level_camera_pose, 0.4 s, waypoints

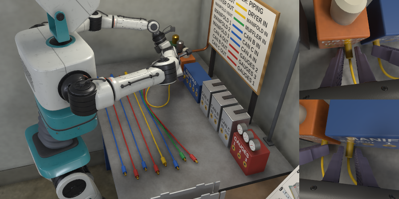R 158 910 1385, 27 81 52, 25 47 -85, 24. L 137 910 1462, 47 86 -19, 27 -34 -90, 24. Base. Camera 1815, 0 61 79, 100 0 0
R540728596527581552525547415024 L534727615547586481527466410024 B500500500

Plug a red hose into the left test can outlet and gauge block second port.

R538722592528581551523546414022 L532723616547586482527466410022
